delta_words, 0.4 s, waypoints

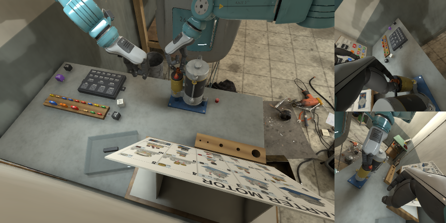R -108 406 395, 0 100 0, 93 0 -36, 10, tips 15 29 124, 16 64 125, 6 44 74. L 26 464 483, 13 97 -19, 99 -12 10, 2, tips 17 -35 125, 16 -59 125, 6 -44 67. Base. Camera 668, -3 85 52, 100 4 0

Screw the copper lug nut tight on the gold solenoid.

R up 1 open 1t500500500i500500500m500500500 L down 1 away 1 tipnear 6 ccw 40 tipleft 7 open 4t499503500i500498500m500500501 B500500500
